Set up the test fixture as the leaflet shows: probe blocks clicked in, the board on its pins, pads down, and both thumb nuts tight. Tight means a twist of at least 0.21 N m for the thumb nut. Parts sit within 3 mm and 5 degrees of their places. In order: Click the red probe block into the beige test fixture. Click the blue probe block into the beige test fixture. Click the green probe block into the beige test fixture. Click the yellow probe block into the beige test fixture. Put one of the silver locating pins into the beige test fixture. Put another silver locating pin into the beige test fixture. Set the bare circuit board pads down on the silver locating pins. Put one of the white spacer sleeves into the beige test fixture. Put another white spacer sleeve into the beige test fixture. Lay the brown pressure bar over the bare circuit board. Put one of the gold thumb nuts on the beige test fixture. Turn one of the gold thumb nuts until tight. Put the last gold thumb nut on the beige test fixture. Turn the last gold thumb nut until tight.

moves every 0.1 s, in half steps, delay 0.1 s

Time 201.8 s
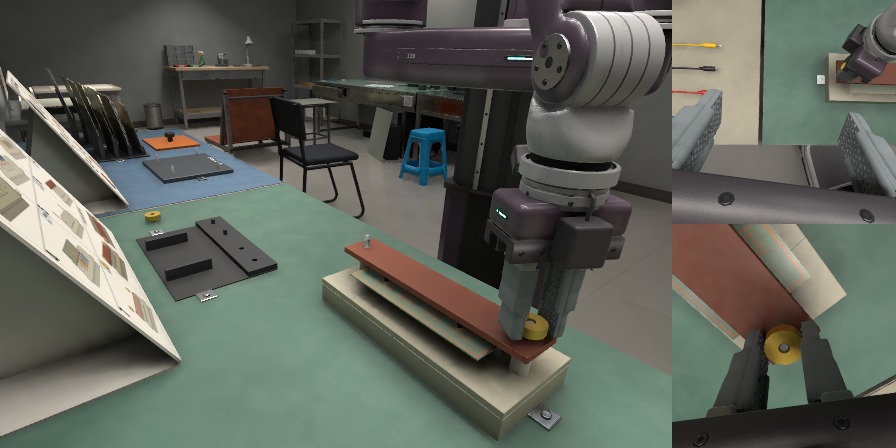C523 R548561332500600500599500510029e540453379 L599497318449582474453500588094e610396375

hold
hold
hold
hold
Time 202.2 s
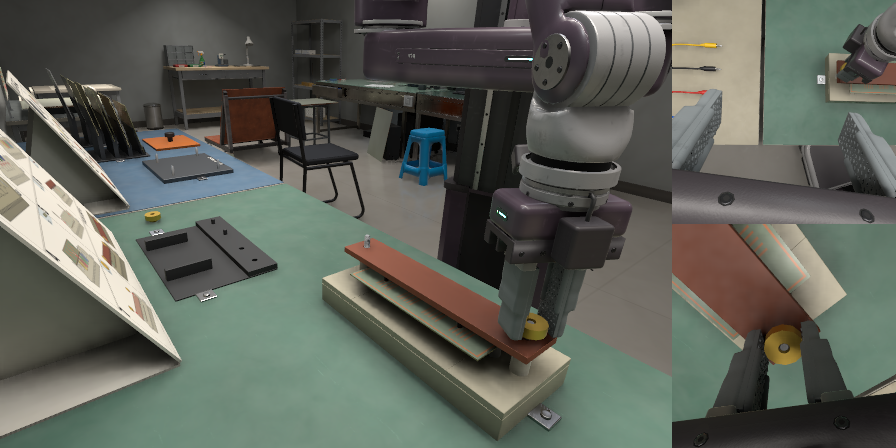C523 R548561332500600500599500510029e540452379 L599497318449582474453500588094e610396375

R500498502500508500500
R498498502500544500500
R498498502500584500500
R498498502500604500500
R498498502500608500500
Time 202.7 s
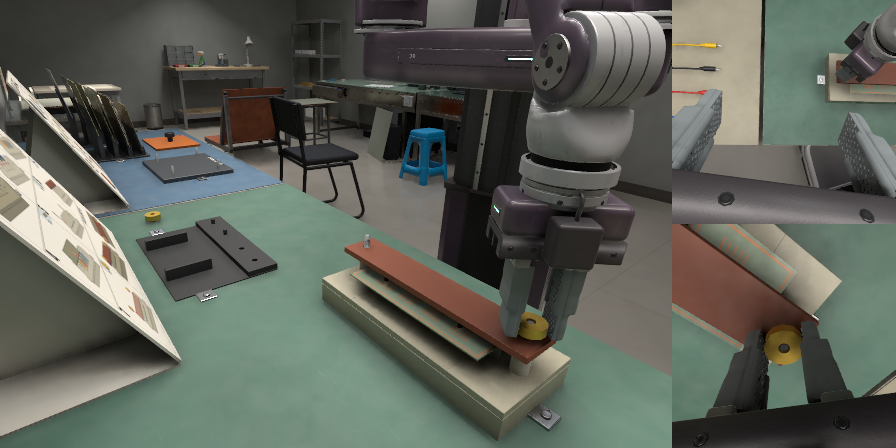C523 R548561332500600500595500469029e540452379 L599497318449582474453500588094e610396375

R498498502500610500500
R498498504500608500500
R498498504500608500500
R498498504500606498500
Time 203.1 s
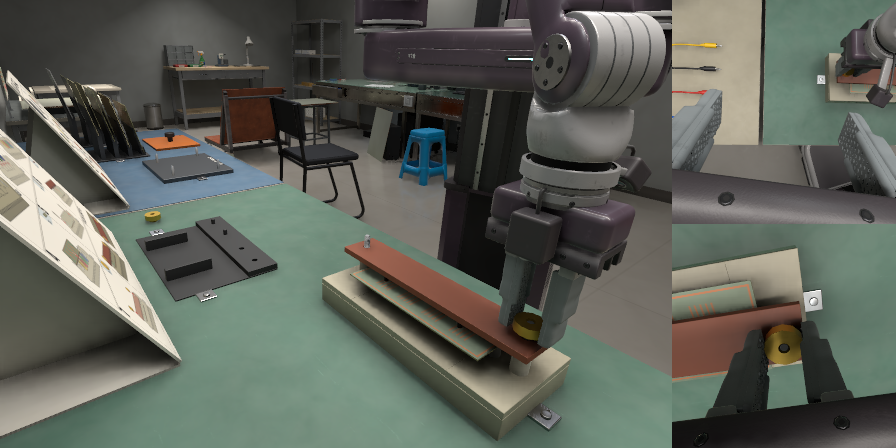C523 R548561332500600500534500406029e540452379 L599497318449582474453500588094e610396375

R498498504500608498500
R498498504500610500500
R498498504500608500500
R498498504500608498500
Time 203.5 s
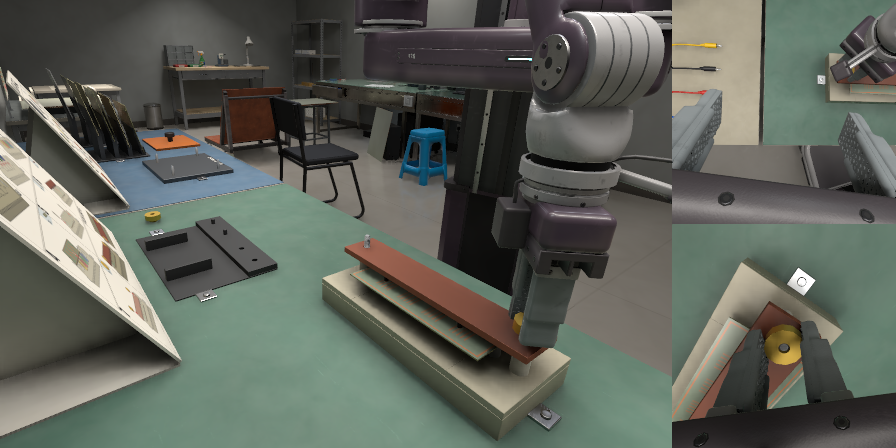C523 R548561332500600499456499410029e540452379 L599497318449582474453500588094e610396375

R498498504502608498500
R498498504502600500500
R498498504502564500500
hold
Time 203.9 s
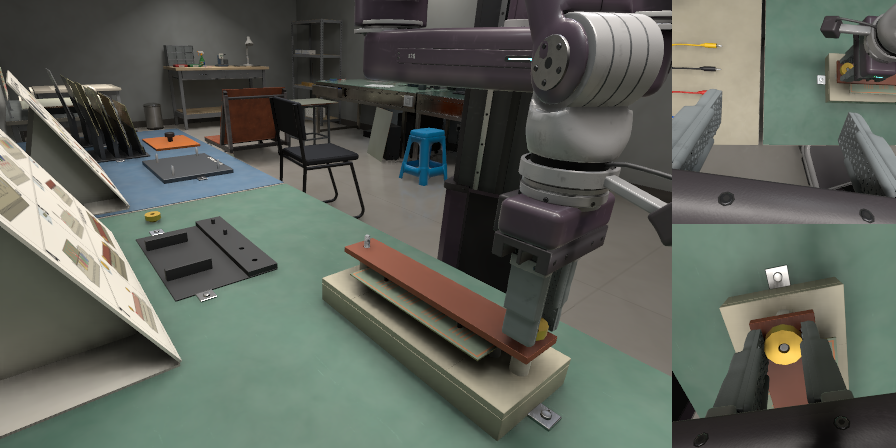C523 R548561332500600499410499457029e540452379 L599497318449582474453500588094e610396375

hold
hold
R498498504500478500512
R498498504500452500500
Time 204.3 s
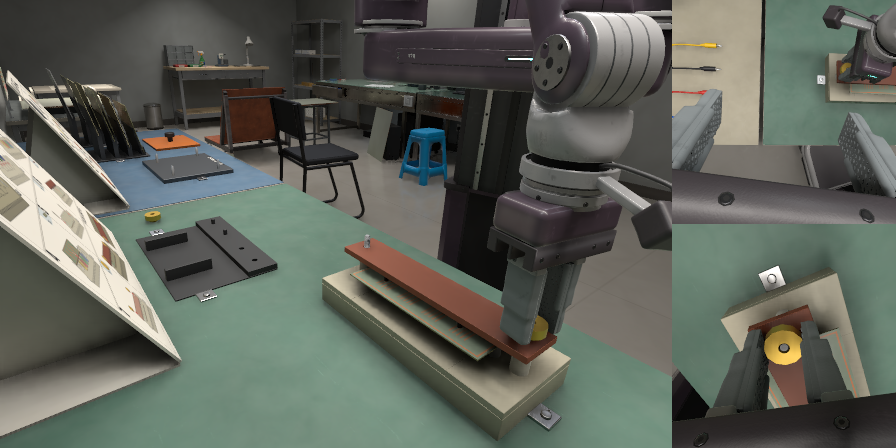C523 R548561332500600499409499457029e540452379 L599497318449582474453500588094e610396375

R498498504502424500500
R498498504500402500500
R498498504500392500500
R498498504500390500500
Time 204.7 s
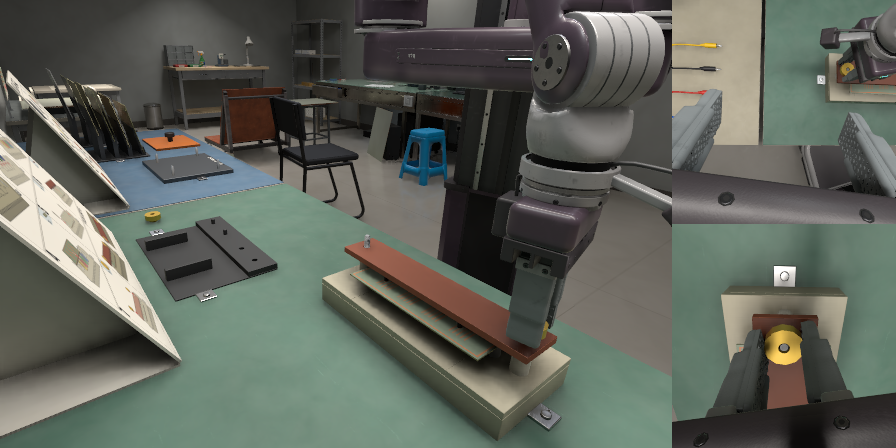C523 R548561332500600499458500409041e540452379 L599497318449582474453500588094e610396375

R500498502500392500500
R500498502500394500500
R500498502500394500500
R500498502498392500500
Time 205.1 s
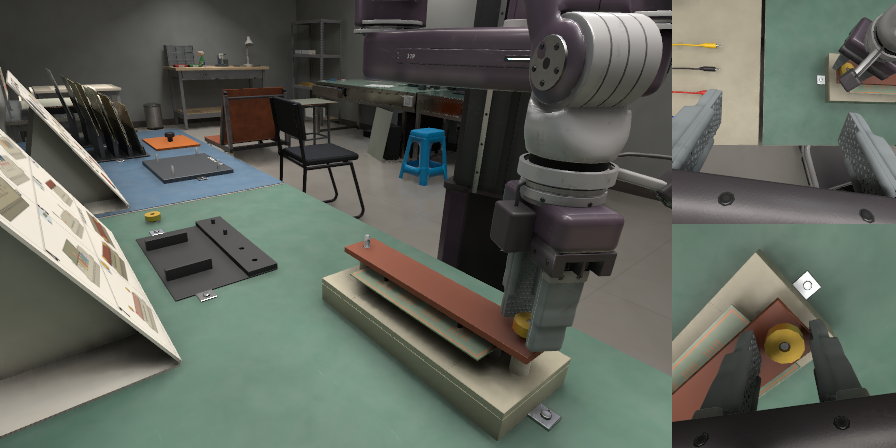C523 R548561332500600500526500403041e540453379 L599497318449582474453500588094e610396375

R498498502498394500500
R498498504500394502500
R500498504500394502500
R500498502498394500500
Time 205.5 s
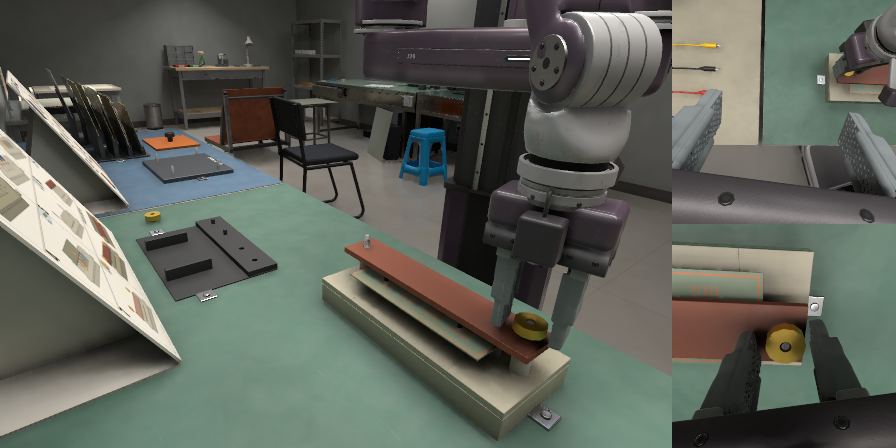C523 R547561332500600500592500461041e540453379 L599497318449582474453500588094e610396375

R500498502498396500500
R500498502500394500500
R500498504500394500500
R498498502500394500500
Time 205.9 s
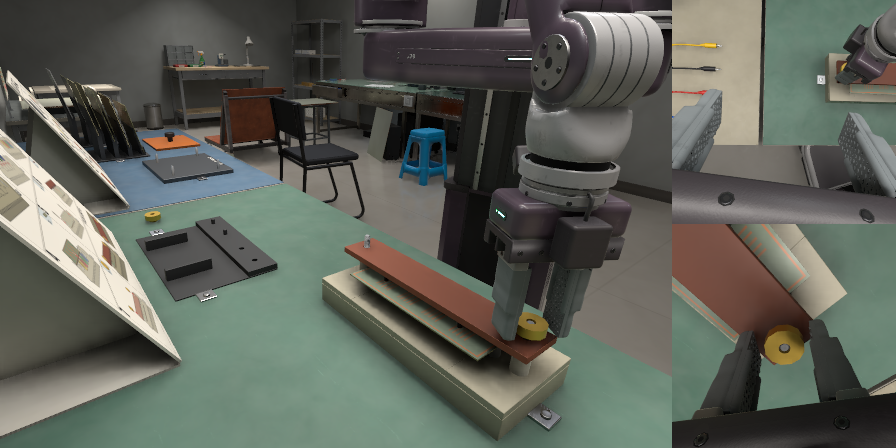C523 R548561332500600500593500537041e540452379 L599497318449582474453500588094e610396375

R498498502500394502500
R500500502498392502500
R500498502498394500500
R500498504500396500500
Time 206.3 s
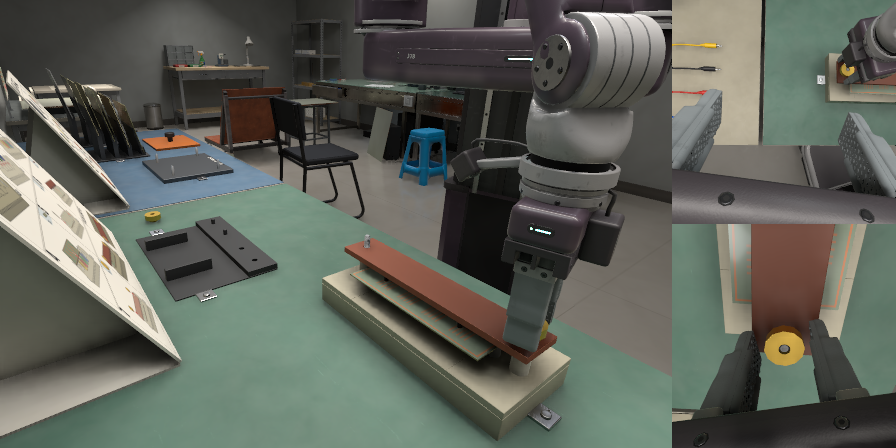C523 R548561332500600499538501592041e540453379 L599497318449582474453500588094e610396375

R498498504500394500500
R500498502498392500500
R500498502498394500500
R500498502500394500500
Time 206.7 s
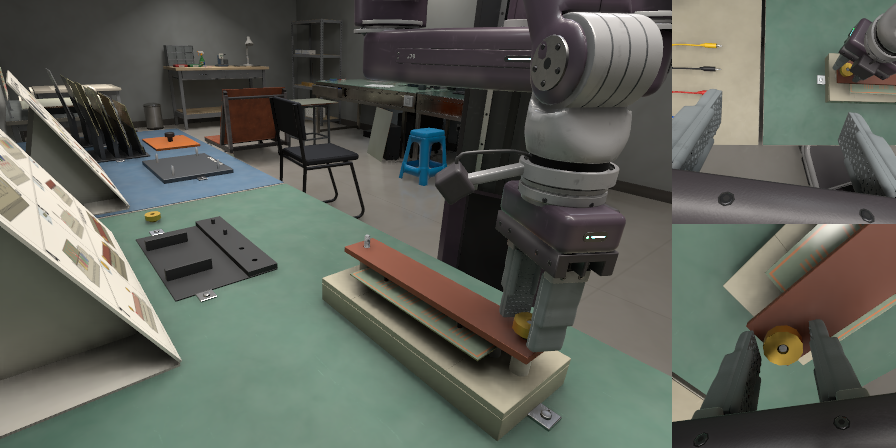C523 R548561332500600499470501595041e540452379 L599497318449582474453500588094e610396375

R498498502500394502500
R498498502498394500500
R500498504498394500500
R500498504500400500500
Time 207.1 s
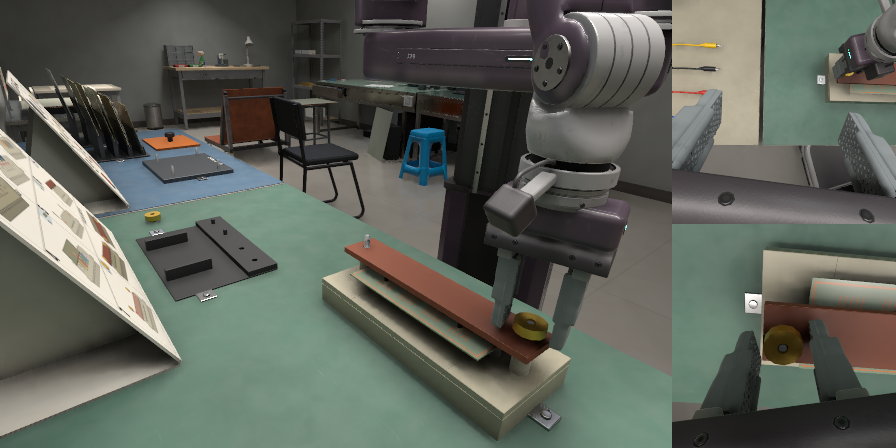C523 R547561332500600499411500546041e540452379 L599497318449582474453500588094e610396375

R500498502500438500500
hold
hold
hold
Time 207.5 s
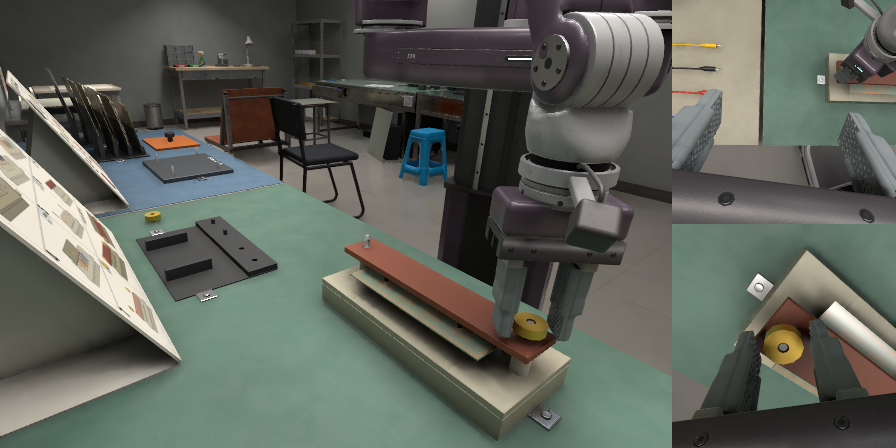C523 R548561332500600500400500510041e540453379 L599497318449582474453500588094e610396375

R498498504500500500482
hold
hold
hold
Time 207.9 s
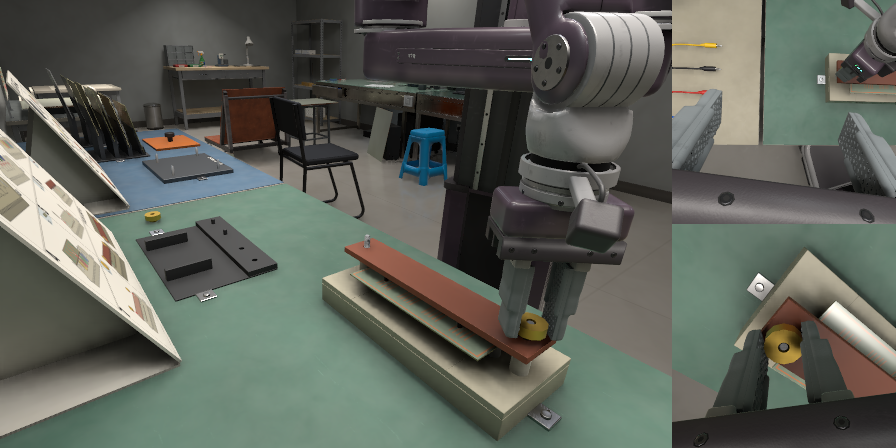C523 R548561332500600500400500510029e540452379 L599497318449582474453500588094e610396375

R498498502500524500500
R498498502500568500493
R498498502500600500504
R498498502500610500500
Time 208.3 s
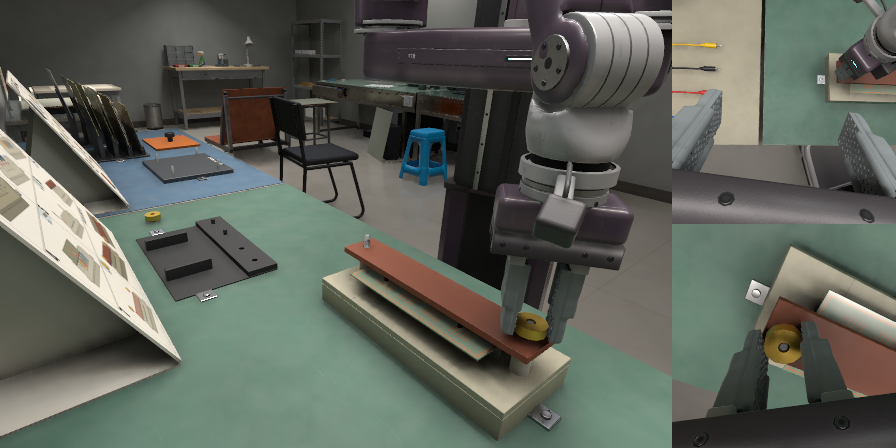C523 R548561332500600499413500550029e540453379 L599497318449582474453500588094e610396375

R498498502500612500500
R498498504500612500500
R498498504500612500500
R498498504500610498500
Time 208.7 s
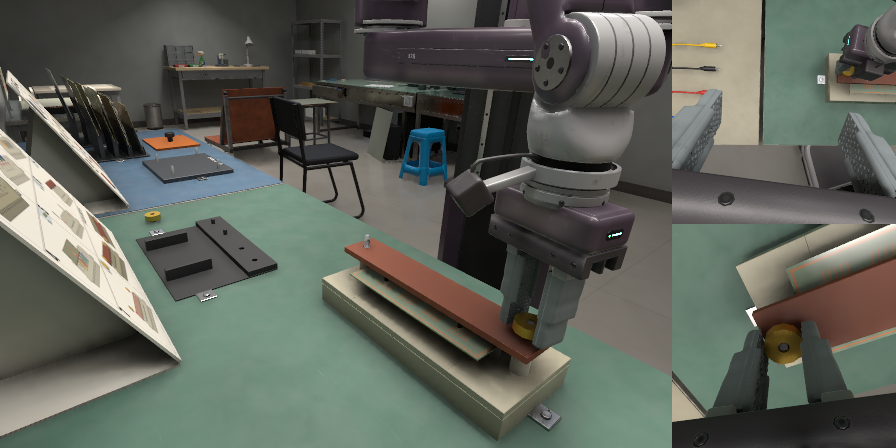C523 R548561332500600499488501599029e540452380 L599497318449582474453499588094e610396375

R498498504500610498500
R498498504500610500500
R498498504502610500500
R498498504502612498500
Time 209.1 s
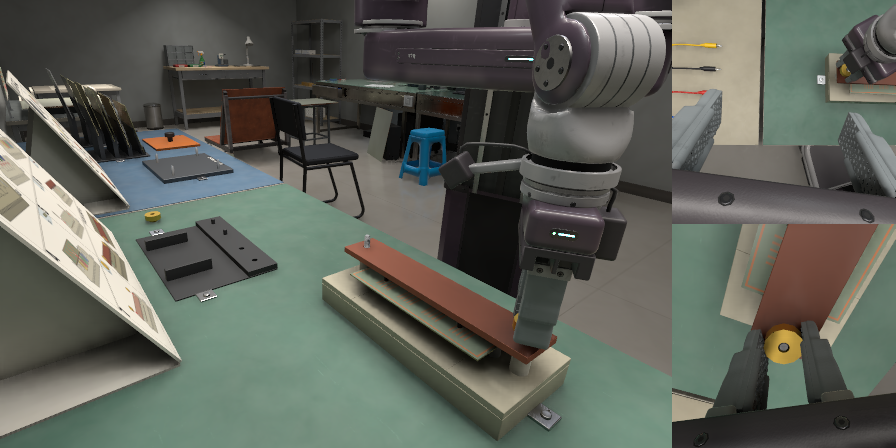C523 R548561332500600499565501576029e540453379 L599497318449582474453500588094e610396375

R498498504500596500500
R498498504500566500500
R498498504502544500500
R498498504502538500500
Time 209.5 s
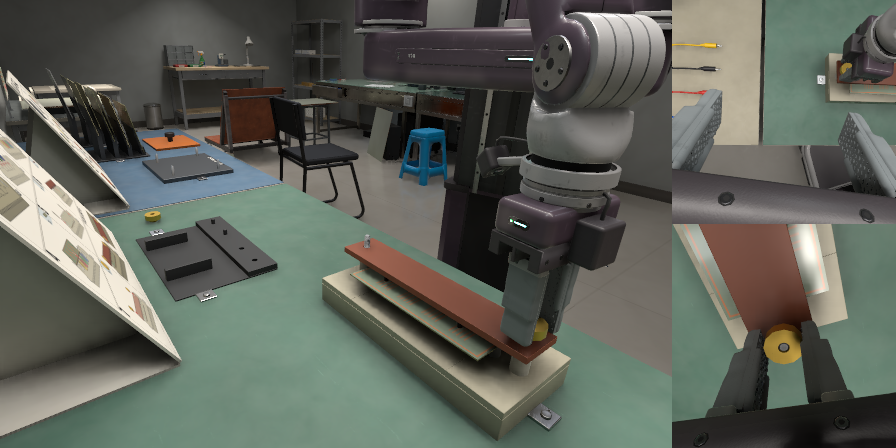C523 R548561332500600500591501542029e540453379 L599497318449582474453500588094e610396375

R498498504500536500500
R498498504500536498500
R498498504500552498500
R498498504500582500500
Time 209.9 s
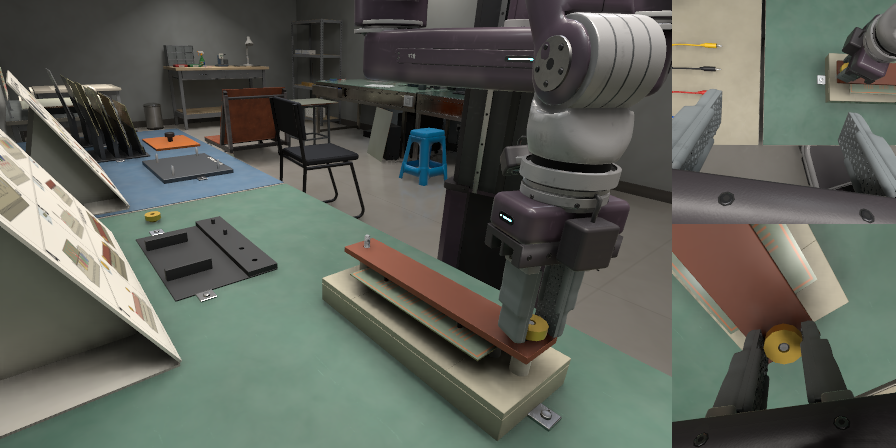C523 R548561332500600499600500503029e540453379 L599497318449582474453500588094e610396375

R498498504500602500500
R498498504500610498500
R498498504502610498500
R498498504500612498500
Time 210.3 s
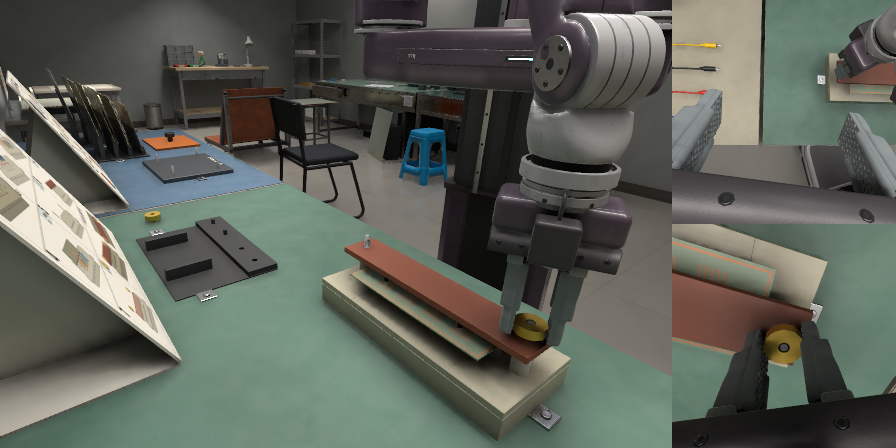C523 R548561332500600500570500429029e540453379 L599497318449582474453500588094e610396375

R498498504500592500500
R498498504500564500500
R498498504500544500500
R498498504500536500500
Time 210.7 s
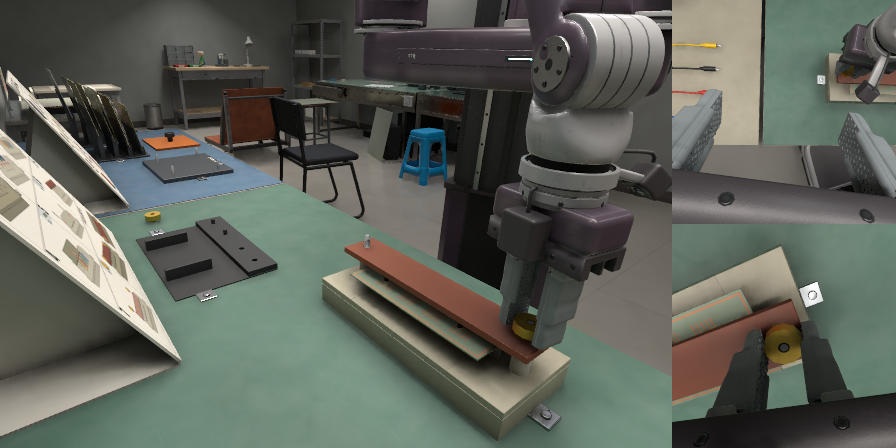C523 R548561332500600500535500406029e540453379 L599497318449582474453500588094e610396375

R498498504500536500500
R498498504500536500500
R498498504500552500500
R498498504500582498500
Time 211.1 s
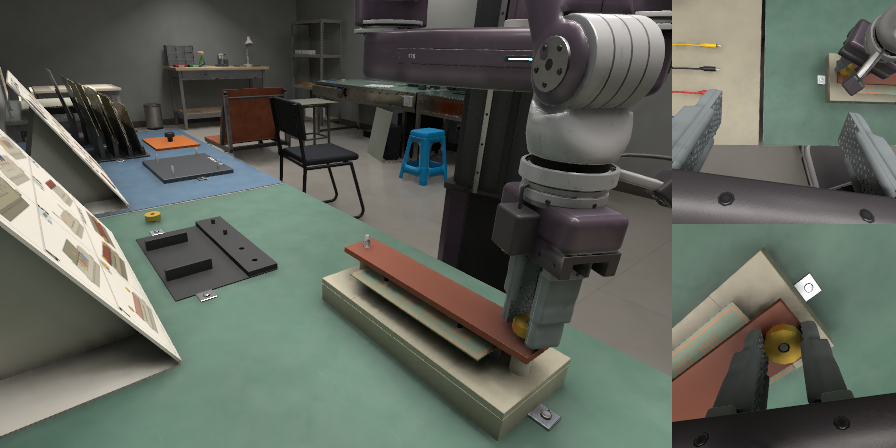C523 R548561332500600500503500400029e540453379 L599497318449582474453500588094e610396375

R498498504500602498500
R498498504500608500500
R498498504500608500500
R498498504502608500500
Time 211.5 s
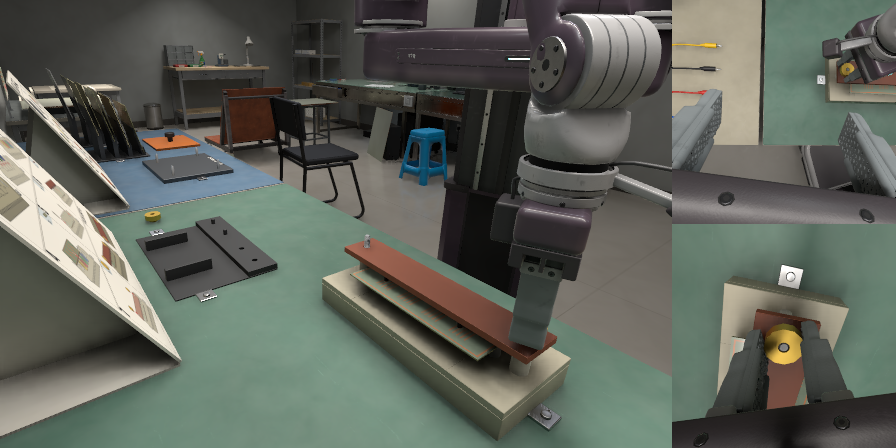C523 R548561332500600499425500434029e540453379 L599497318449582474453500588094e610396375

R498498504502586500500
R498498504500544500500
hold
hold
